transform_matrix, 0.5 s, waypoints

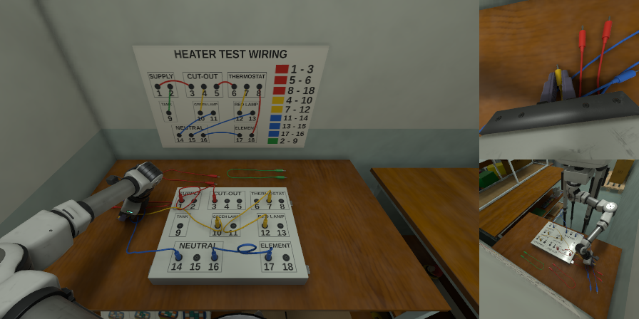R 672 409 19, -8 60 -80, 99 13 0, 12. Base. Head 0 39. Camera 256 0 613, 78 0 -63, 0 -100 0
matrix: -0.107 0.991 -0.081 0.672 0.792 0.135 0.596 0.409 0.602 0.000 -0.799 0.019; gripper: 0.012
base: 0.000 0.000 0.000
head: 0.001 0.683

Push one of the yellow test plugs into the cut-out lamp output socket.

matrix: -0.088 0.996 -0.016 0.674 0.957 0.089 0.275 0.394 0.275 0.009 -0.961 0.212; gripper: 0.000
